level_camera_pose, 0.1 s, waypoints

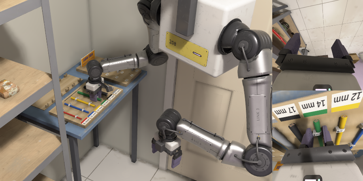R -195 1071 1485, 0 100 0, -47 0 -88, 30. L 132 971 960, 0 100 0, 66 0 -75, 94. Base. Camera 1903, 1 57 82, 100 -2 0
R451768621500600500453500412030 L533743490500600500566500425094 B500500500

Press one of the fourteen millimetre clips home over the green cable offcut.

R451768621500600501453501412037
